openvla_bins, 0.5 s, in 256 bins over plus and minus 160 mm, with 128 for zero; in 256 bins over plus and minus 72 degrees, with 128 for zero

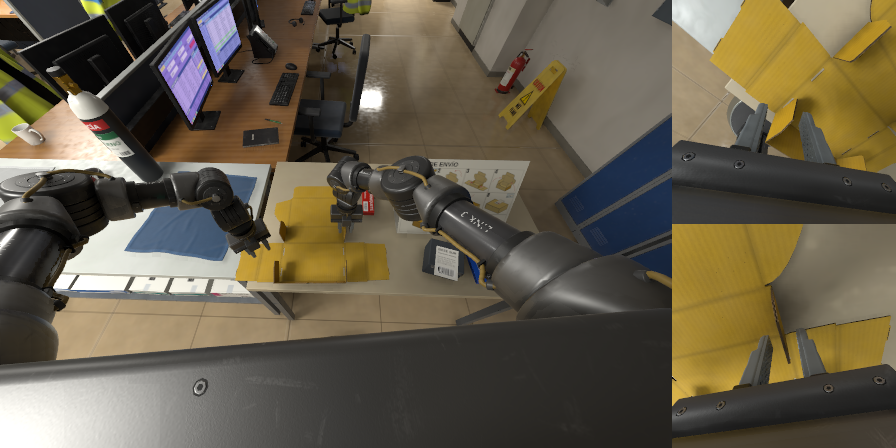R 37 21 875, 0 60 80, 100 0 0, 30. L -248 86 746, 7 54 84, 86 -46 22, 39. Base. Head -4 57. Camera 813, 0 -54 -84

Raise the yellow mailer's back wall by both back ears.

127 131 131 128 128 128 0 128 128 128 128 128 128 92 128 128 128 128 128
